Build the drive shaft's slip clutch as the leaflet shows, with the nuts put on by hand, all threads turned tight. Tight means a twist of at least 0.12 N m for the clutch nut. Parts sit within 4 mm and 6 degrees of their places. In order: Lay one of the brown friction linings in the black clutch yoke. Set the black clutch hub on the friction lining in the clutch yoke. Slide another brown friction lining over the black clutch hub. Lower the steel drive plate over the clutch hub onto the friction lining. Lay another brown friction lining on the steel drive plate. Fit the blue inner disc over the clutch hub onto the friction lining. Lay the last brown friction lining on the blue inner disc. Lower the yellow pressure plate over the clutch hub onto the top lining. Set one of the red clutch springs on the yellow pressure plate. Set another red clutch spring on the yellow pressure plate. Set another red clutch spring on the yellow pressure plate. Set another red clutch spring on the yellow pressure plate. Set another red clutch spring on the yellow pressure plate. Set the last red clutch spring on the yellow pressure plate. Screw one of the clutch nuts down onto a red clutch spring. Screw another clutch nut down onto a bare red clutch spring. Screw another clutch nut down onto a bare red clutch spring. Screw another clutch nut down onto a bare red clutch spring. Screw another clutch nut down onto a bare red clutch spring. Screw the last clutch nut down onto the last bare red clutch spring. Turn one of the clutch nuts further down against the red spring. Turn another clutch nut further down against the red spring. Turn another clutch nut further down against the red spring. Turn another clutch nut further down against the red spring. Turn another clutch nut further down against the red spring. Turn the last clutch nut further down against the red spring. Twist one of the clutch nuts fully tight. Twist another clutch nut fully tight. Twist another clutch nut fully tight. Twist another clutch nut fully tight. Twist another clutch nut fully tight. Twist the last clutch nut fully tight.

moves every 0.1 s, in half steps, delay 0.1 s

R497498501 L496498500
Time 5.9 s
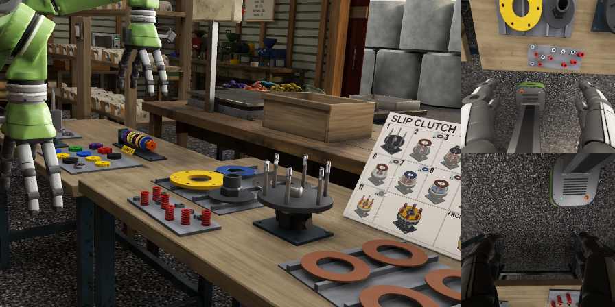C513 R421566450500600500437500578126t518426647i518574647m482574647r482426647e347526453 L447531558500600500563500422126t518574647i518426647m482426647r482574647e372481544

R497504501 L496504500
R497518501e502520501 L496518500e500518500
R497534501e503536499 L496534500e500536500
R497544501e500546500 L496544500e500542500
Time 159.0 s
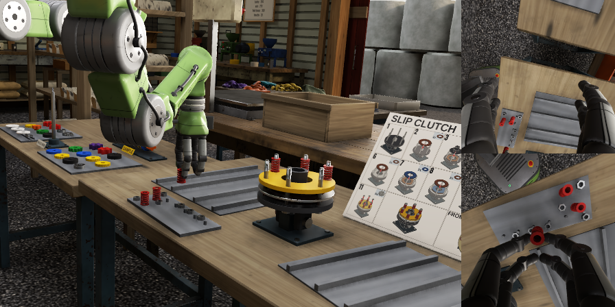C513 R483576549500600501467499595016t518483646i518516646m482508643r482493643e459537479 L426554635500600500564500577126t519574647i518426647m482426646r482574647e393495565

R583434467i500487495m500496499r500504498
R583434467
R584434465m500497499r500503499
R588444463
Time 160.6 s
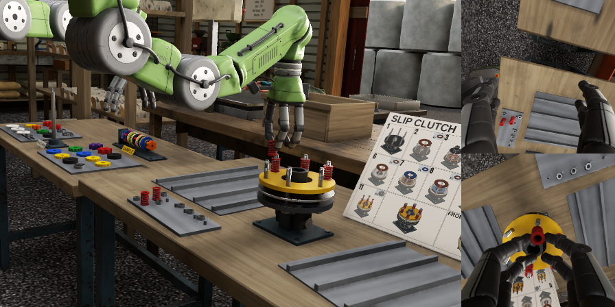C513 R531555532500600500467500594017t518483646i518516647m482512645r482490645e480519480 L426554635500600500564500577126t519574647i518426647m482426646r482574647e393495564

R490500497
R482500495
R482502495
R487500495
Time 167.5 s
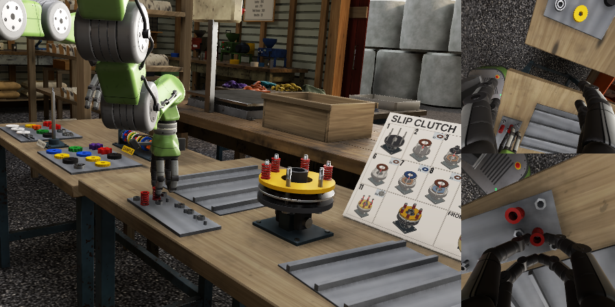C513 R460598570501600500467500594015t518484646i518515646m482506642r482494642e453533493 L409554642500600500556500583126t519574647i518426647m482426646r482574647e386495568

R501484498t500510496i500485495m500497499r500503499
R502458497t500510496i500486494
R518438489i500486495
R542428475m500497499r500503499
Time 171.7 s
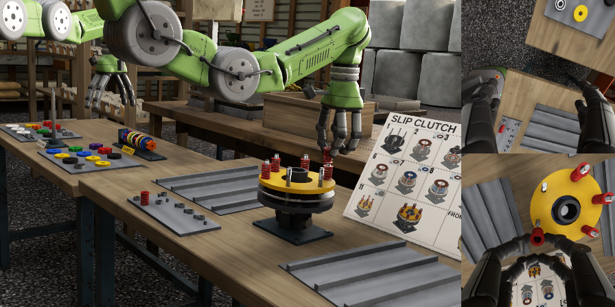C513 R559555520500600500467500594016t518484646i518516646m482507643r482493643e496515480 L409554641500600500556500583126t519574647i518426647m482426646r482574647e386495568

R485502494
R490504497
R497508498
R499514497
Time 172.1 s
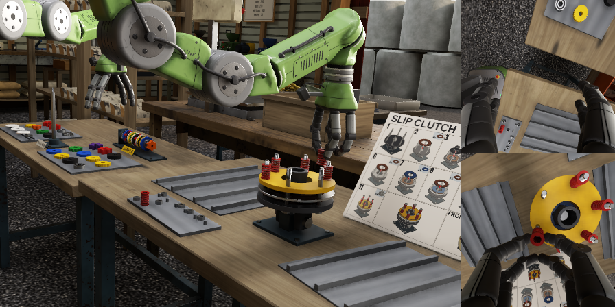C513 R556556519500600500467500594016t518484646i518516646m482507643r482493643e495517479 L409554641500600500556500583126t519574647i518426647m482426646r482574647e386495568

R499522497
R499536497501500498500
R498544499
R497542498
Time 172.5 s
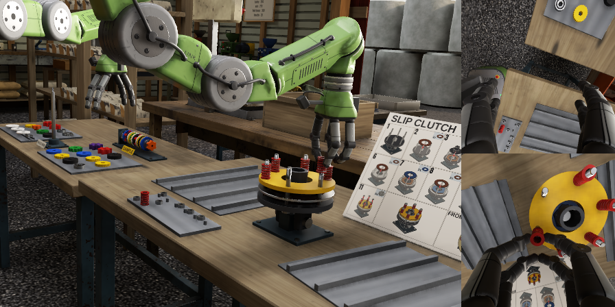C513 R557563519500600500467500594016t518484646i518516646m482507643r482493643e493521478 L409554641500600500556500583126t519574647i518426647m482426646r482574647e386495568

R497530498
R499514497
R498504499
hold
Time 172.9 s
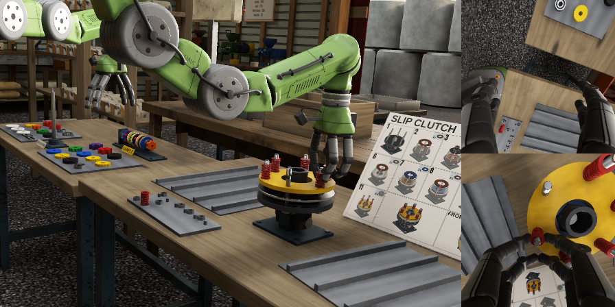C513 R557569519500600500467500594016t518484646i518516646m482507643r482493643e493523478 L409554641500600500556500583126t519574647i518426647m482426646r482574647e386495568

hold
R498498496t500507497i500491497m500498499r500502499
R499496497t500502499i500497499m500499500r500501500
Rt500499500i500501500m500501500r500499500
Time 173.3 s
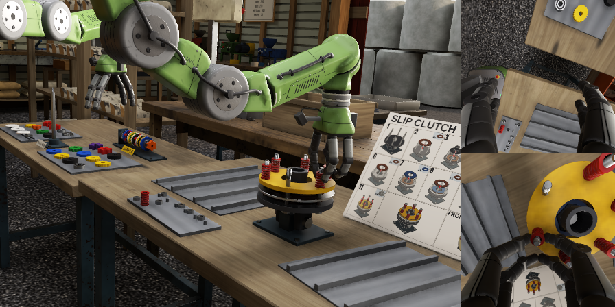C513 R556569519500600500467500594016t518484646i518516647m482507643r482493643e493523478 L409554641500600500556500583126t519574647i518426647m482426646r482574647e386495568

R498490499t500499500i500501500
R497466498t500498500i500501500m500502500r500498500
R493444501t500498500i500502500m500503500r500497500
R466442511t500494500i500505500m500509501r500491501
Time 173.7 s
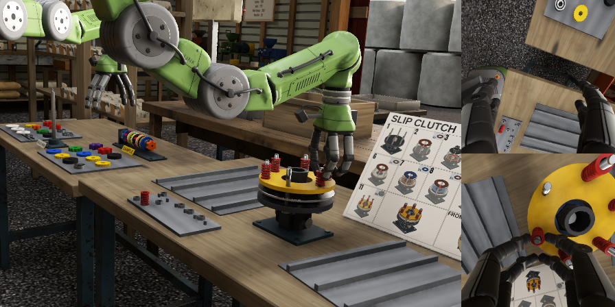C513 R556564519501600500467500594020t518482646i518518647m482508643r482492643e493520478 L409554641500600500556500583126t519574647i518426647m482426646r482574647e386495568

R437454522t500494500i500507500m500513502r500487502
R415474532m500513503r500488503
R403492537m500509502r500491502
R399500539m500505501
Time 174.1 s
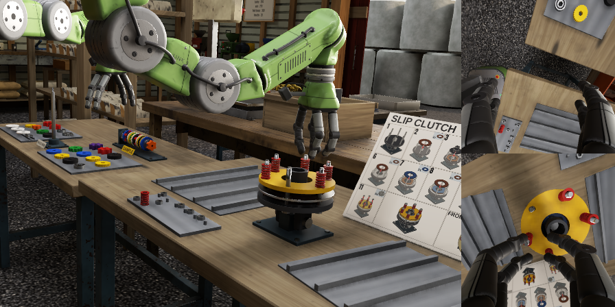C513 R543556525501600500467500594032t518475646i518524647m482521646r482479645e484521479 L409554641500600500556500583126t519574647i518426647m482426646r482574647e386495568

R399502539m500503501r500497501
R400504538
R400504538
R403508537r500499500
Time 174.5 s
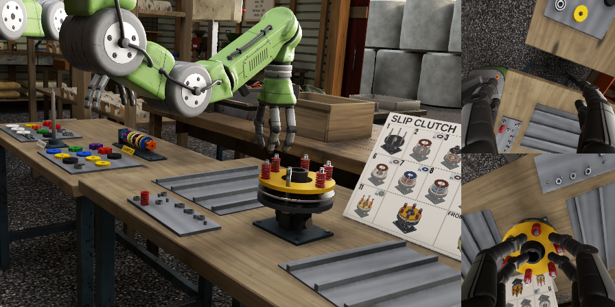C513 R521557533501600500467500594033t518475646i518525647m482525647r482476647e472523478 L409554642500600500556500583126t519574647i518426647m482426646r482574647e386495568

R404514535
R404524535
R407534534
R411542535501500503500
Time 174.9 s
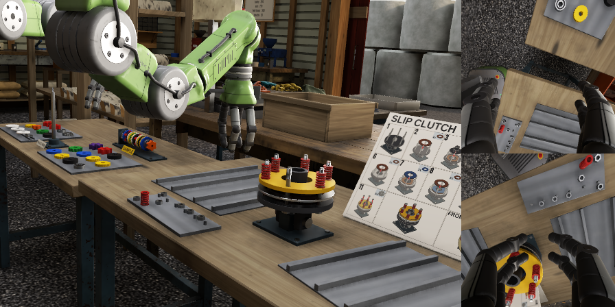C513 R500561541501600500467501594033t518475646i518525647m482525647r482475646e464527478 L409554641500600500556500583126t519574647i518426647m482426646r482574647e386495568

R414546534
R415548532
R415548532
R415548532
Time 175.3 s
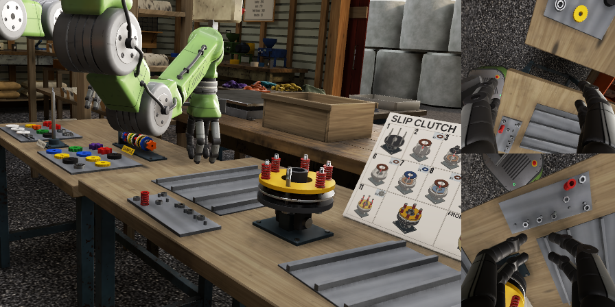C513 R481571549500600499467501594033t518475646i518525647m482525647r482475646e457535480 L409554642500600500556500583126t519574647i518426647m482426646r482574647e386495568

R415548532
R416548530
R419546530
R436542523
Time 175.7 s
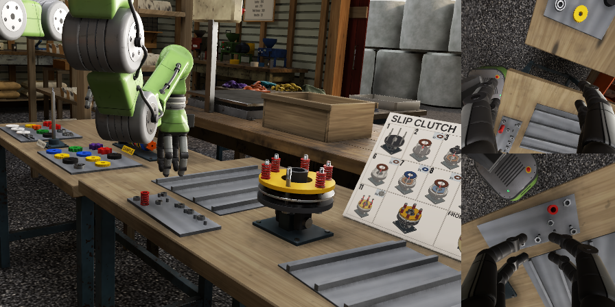C513 R462582556500600499467501594033t518475646i518525647m482525647r482475646e452537482 L409554642500600500556500583126t519574647i518426647m482426646r482574647e386495568

R457536515
R480522507
hold
R502498497
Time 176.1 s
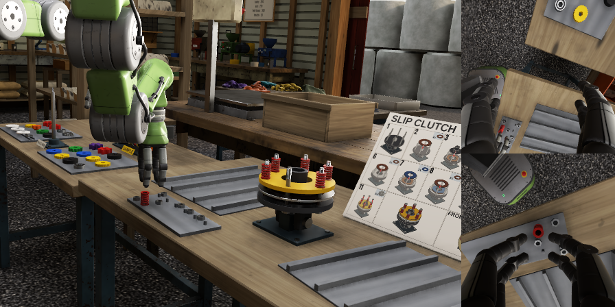C513 R454589560500600500467500595033t518475646i518525647m482525647r482475646e450538483 L409554642500600500556500583126t519574647i518426647m482426646r482574647e386495568

hold
hold
hold
hold
hold
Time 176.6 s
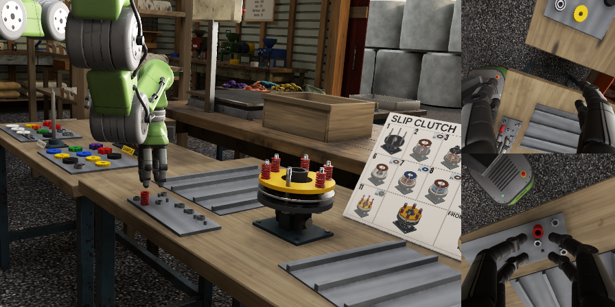C513 R454589559500600500467500594033t518475646i518525647m482525647r482475646e450538483 L409554642500600500556500583126t519574647i518426647m482426646r482574647e386495568

R504498498
hold
R502500497
hold
hold
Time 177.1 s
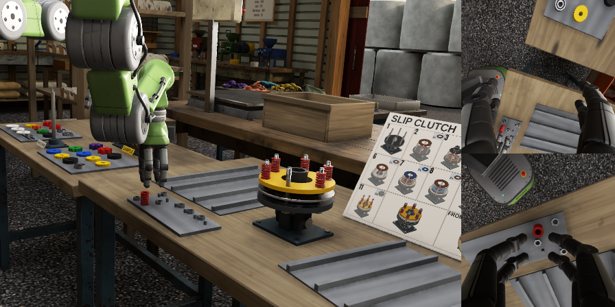C513 R454589559500600500467500594033t518475646i518525647m482525647r482475646e450538483 L409554642500600500556500583126t519574647i518426647m482426646r482574647e386495568

R501520498
R501540498
R499542497
R499532497
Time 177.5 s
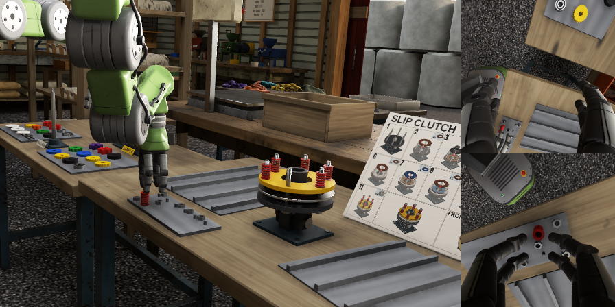C513 R454594560500600500467500594033t518475646i518525647m482525647r482475646e450538482 L409554642500600500556500583126t519574647i518426647m482426646r482574647e386495568

R500518496
R502506497
hold
hold
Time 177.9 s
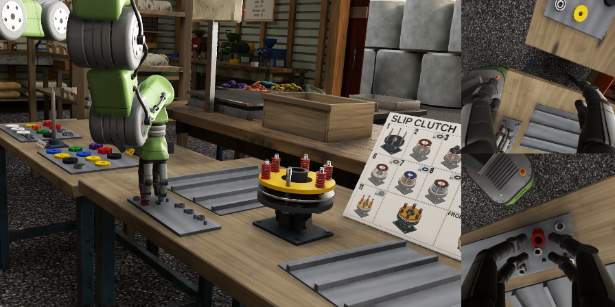C513 R454598559500600500467500594033t518475646i518525647m482525647r482475646e450539482 L409554642500600500556500583126t519574647i518426647m482426646r482574647e386495568

Rt500502500i500497500m500497500r500502500
Rt500505500i500494500m500495500r500505500
Rm500495500
Rt500504500i500494500m500495500r500505500
Rt500504500i500496500m500495500r500505500
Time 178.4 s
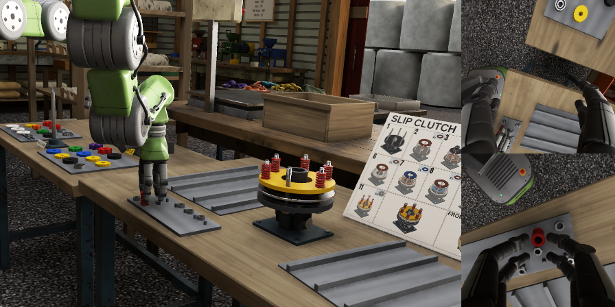C513 R454598559500600500467500594024t518480646i518520647m482520647r482479646e450539482 L409554642500600500556500583126t519574647i518426647m482426646r482574647e386495568

Rt500501500i500498500m500498500r500501500
Rt500508498i500488496m500488496r500511497
Rt500515494i500477490m500479490r500521491
Rt500519492i500472486m500474487r500526488
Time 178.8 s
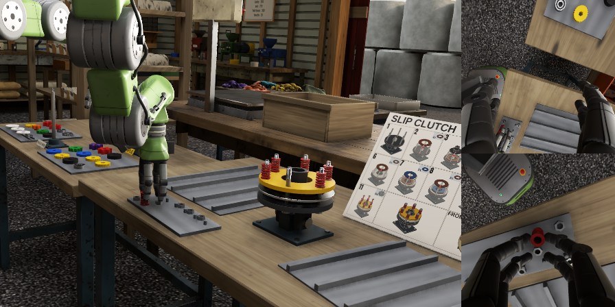C513 R454598559500600500467500594017t518483646i518516646m482513645r482486645e450539482 L409554642500600500556500583126t519574647i518426647m482426646r482574647e386495568

Rt500515493i500478489m500486493r500515493
Rt500514495i500481492m500492497r500508497
Rt500511496i500484494m500495499r500505498
Rt500510497i500487495m500497500r500503499
R499494497t500509497i500488496m500498500r500502500
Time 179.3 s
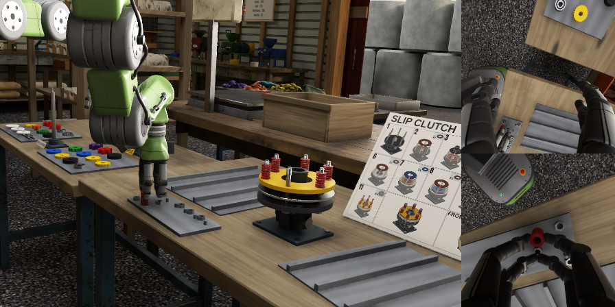C513 R454598559500600500467500594015t518483646i518515646m482505642r482493643e450539482 L409554642500600500556500583126t519574647i518426647m482426646r482574647e386495568

R502472497i500487495
R506448494t500510496r500503499
R528434484
R553430472
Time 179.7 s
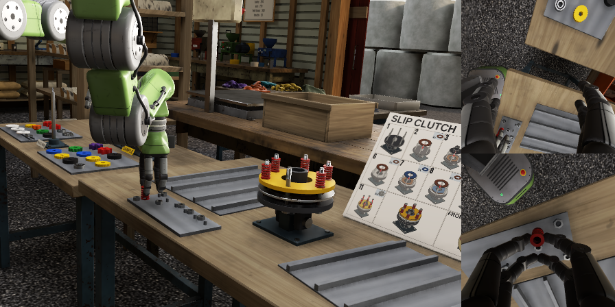C513 R456591559500600500467500594016t518483646i518515646m482506643r482493644e451538481 L409554642500600499556500583126t519574647i518426647m482426646r482574647e386495568

R569436463
R578444459
R582448457
R582448457
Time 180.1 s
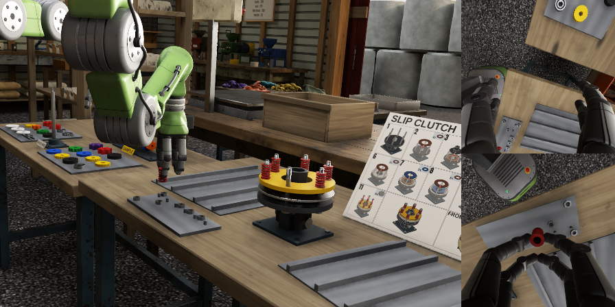C513 R471577552500600501467499594016t518484646i518515646m482506643r482493643e456537478 L409554642500600499556500583126t519574647i518426647m482426646r482574647e386495568

R581448459
R582448457
R582448457
R582448457
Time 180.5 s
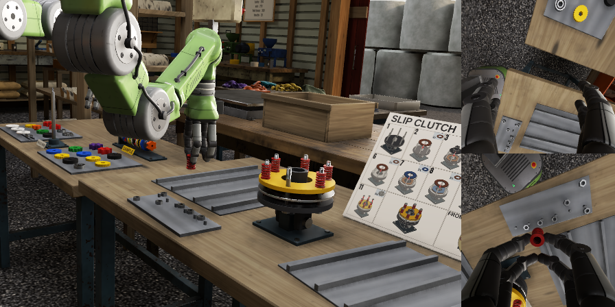C513 R488566543499600501467499594016t518484646i518515646m482506643r482493643e461531476 L409554642500600499556500583126t519574647i518426647m482426646r482574647e386495568

R582450457
R585456456
R587468455
R588478454
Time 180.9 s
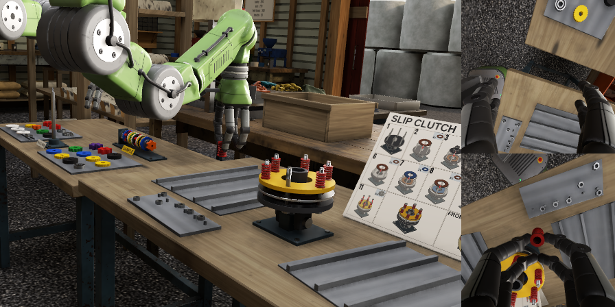C513 R507557534499600500467499594016t518484646i518515646m482506643r482493643e467521475 L409554641500600500556500583126t519574647i518426647m482426646r482574647e386495568

R591488453
R592494451
R589498452
R587498453499500497500
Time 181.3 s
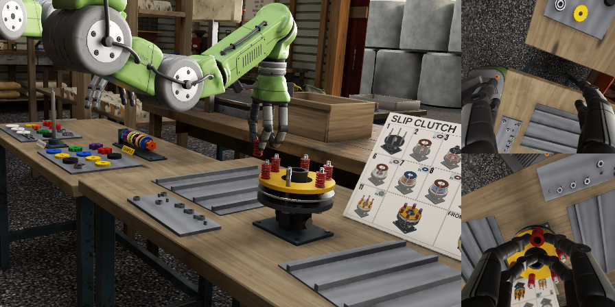C513 R527555525499600500467499594016t518484646i518515646m482506643r482493643e476519474 L409554642500600500556500583126t519574647i518426647m482426646r482574647e386495568

R573498461
R555498472
R528498484
hold
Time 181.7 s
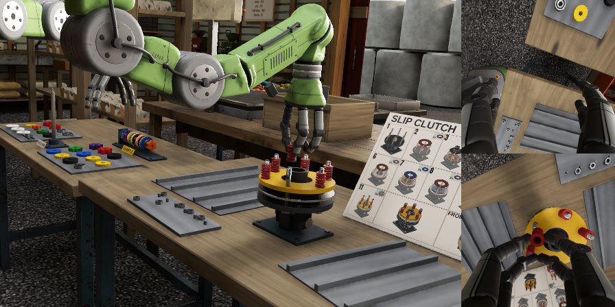C513 R542555518500600500467500594016t518484646i518515646m482506643r482493643e483518474 L409554641500600500556500583126t519574647i518426647m482426646r482574647e386495568

hold
hold
R498498499
hold
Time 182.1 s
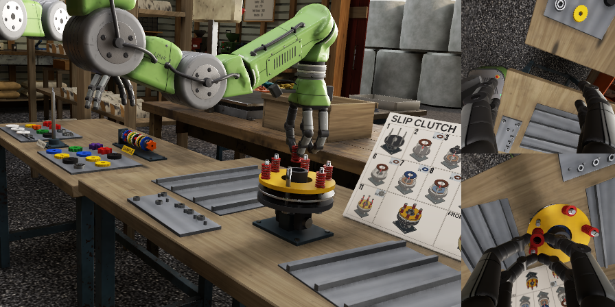C513 R542555517500600500467500594016t518484646i518515646m482506643r482493643e483518474 L409554641500600500556500583126t519574647i518426647m482426646r482574647e386495568

hold
hold
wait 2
R495496497
hold
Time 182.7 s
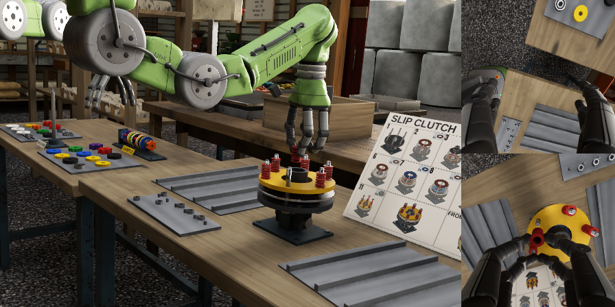C513 R542554517500600500467500594016t518484646i518515646m482506643r482493643e483518474 L409554641500600500556500583126t519574647i518426647m482426646r482574647e386495568

hold
hold
R490500497
R484502496
R482502495
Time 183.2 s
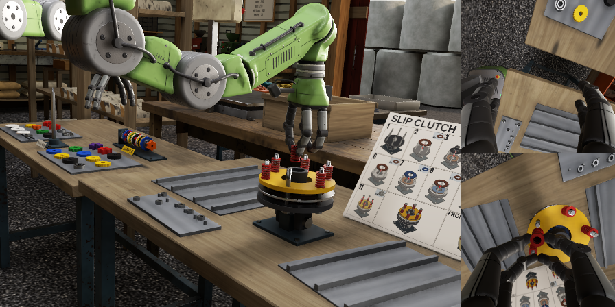C513 R540555517500600500467500594016t518484646i518515646m482506643r482493643e481518473 L409554641500600500556500583126t519574647i518426647m482426646r482574647e386495568

R487502495
R491504495
R497508498
R498516499 L499498497
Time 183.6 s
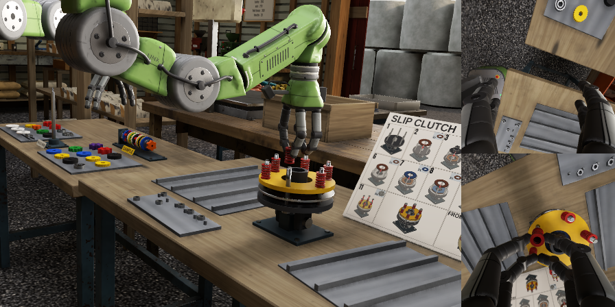C513 R538556517500600500467500594016t518484646i518515646m482506643r482493643e480520473 L409554641500600500556500583126t519574647i518426647m482426646r482574647e386495568

R501524498i499487495
R499538497
R498548496
R498544499
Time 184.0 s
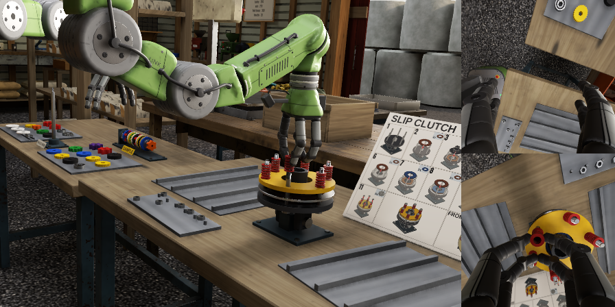C513 R538563517500600500467500594016t518484646i518515646m482506643r482493643e479525472 L409554641500600500556500583126t519574647i518426647m482426646r482574647e386495568

R498532499
R497516498
R497504498
Ri499487495
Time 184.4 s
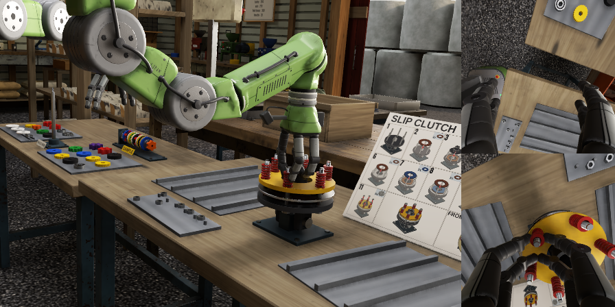C513 R538569517500600500467500594015t518484646i518515646m482506643r482493643e479527472 L409553641500600500556500583126t519574647i518426647m482426646r482574647e386495568

Ri499487496e500476500
Re500476500
hold
Rt500508497i499490497r500503499
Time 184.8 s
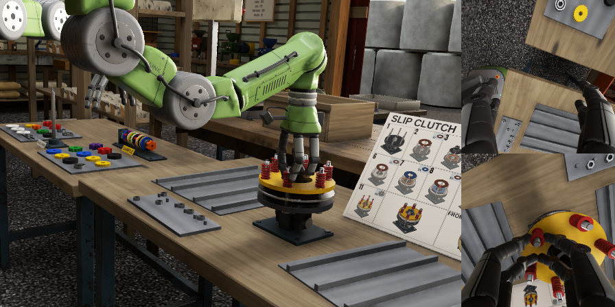C513 R538569517500600500467500594017t518483646i518516647m482506643r482492644e478526472 L409553641500600500556500583126t519574647i518426647m482426646r482574647e386495568

Rt500503499i500497499m500499500r500501500
R498498499t500499500i500501500m500501500r500499500
R498496499t500499500i500501500r500499500
R498492499t500498500i500502500m500502500r500498500
R499476497t500498500i500502500m500503500r500497500
R499460497t500494500i500506500m500509501r500491501
R499456497t500493500i500507500m500514502r500488502
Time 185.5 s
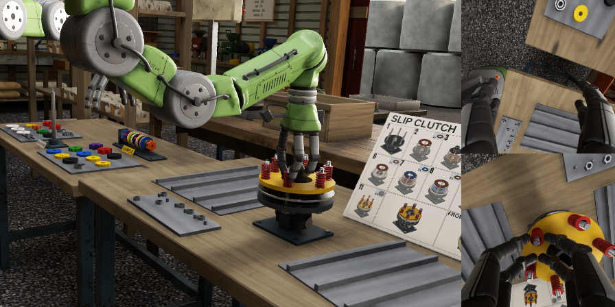C513 R538565517500600500467500594022t518480647i518518647m482508643r482490644e479524472 L409554641500600500556500583126t519574647i518426647m482426646r482574647e386495568

R498460499t500496500m500513502r500488502
R498474499m500510502r500491502
hold
Rm500503501
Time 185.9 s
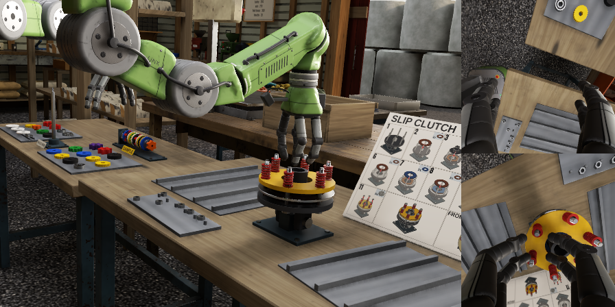C513 R538559517500600500467500594033t518475647i518524647m482522646r482477646e480521472 L409553641500600500556500583126t519574647i518426647m482426646r482574647e386495568

hold
Rr500499500
Rm500501500
Rt501497501i500503500m500503501r500497501e502484501
Rt501486504i500515503m500515504r500486504
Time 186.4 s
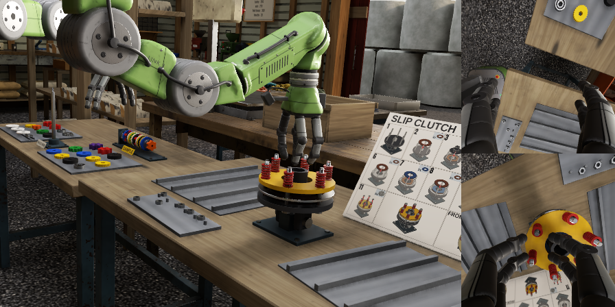C513 R538559517500600500467500594033t518475647i518525647m482524646r482475647e479520472 L409554641500600500556500583126t519574647i518426647m482426646r482574647e386495568

Rt500471504i500532503m500532504r500468504
R499498497t500457500i500542500m500542500r500458500
Rt500468497i500536496m500536496r500464496
Rt500479495
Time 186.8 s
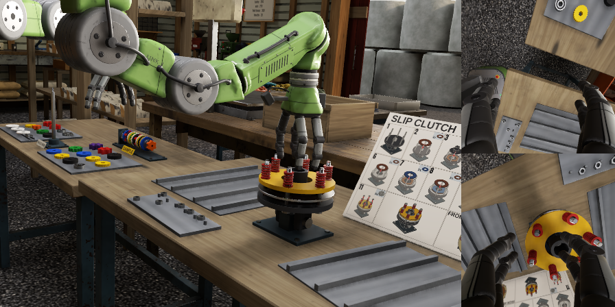C513 R538559517500600500467500594104t518439651i518559650m482559650r482441651e479520472 L409554641500600500556500583126t519574647i518426647m482426646r482574647e386495568

Rt500491497
Ri500503499
hold
Rt500501500
